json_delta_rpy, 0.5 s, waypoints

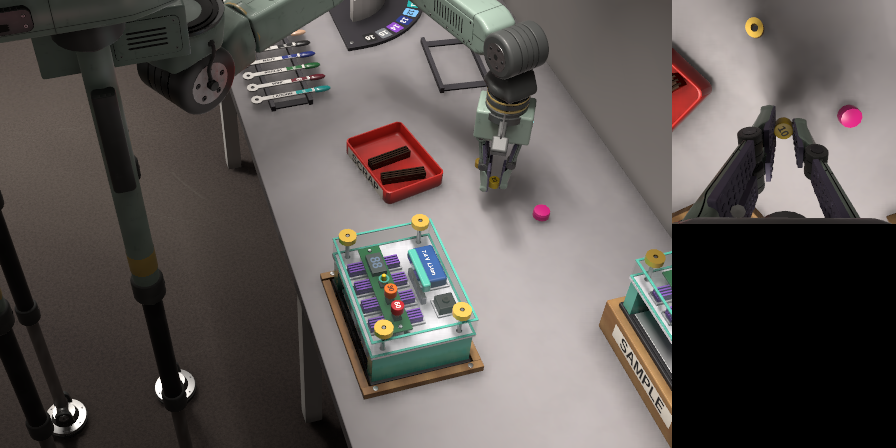R 670 -191 67, 0 -1 -100, 86 -50 1, 16. Base. Camera 110 -1181 1135, 20 66 -73, 96 -28 0

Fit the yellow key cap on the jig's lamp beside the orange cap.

{"arm": {"position": {"x": -86.3, "y": -62.8, "z": 96.2}, "rotation": {"roll": 0.1, "pitch": 0.1, "yaw": 0.0}, "grip": 0.08}}
